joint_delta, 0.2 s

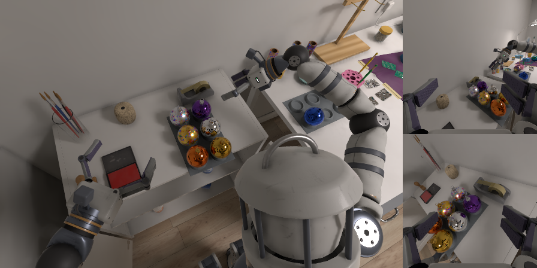R joints 123 53 94 82 119 64 -4, 554 -187 523, 37 63 -69, 59 -73 -35, 120. L joints 140 93 91 138 100 25 6, 400 182 661, 72 -69 -7, -70 -71 -10, 120. Torso joints 387. Camera 151 129 1123, 42 -23 -88, -43 -90 3

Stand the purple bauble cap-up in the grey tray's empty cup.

done
